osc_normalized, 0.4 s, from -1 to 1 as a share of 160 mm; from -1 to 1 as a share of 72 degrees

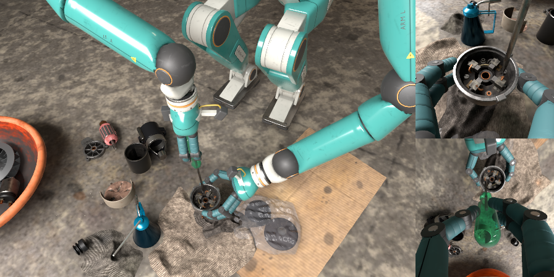R 490 47 274, -3 6 -100, 87 50 0, 13, tips 0 -15 145, 12 12 145, -12 18 146. L 500 80 82, 57 -65 -49, -76 -65 -2, 72, tips 0 46 145, 12 -43 146, -12 -43 146. Camera 828 325 846, -51 -36 -78, -54 84 -4

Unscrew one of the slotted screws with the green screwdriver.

[0.032, -0.041, -0.007, -0.002, 0.074, -0.637, 1.00, 0.000, 0.000, 0.000, 0.000, 0.000, 0.000, 0.000, 0.000, 0.000, -0.015, 0.013, 0.000, -0.003, 0.000, 0.085, 0.09, 0.000, 0.000, 0.000, 0.000, 0.000, 0.000, 0.000, 0.000, 0.000]
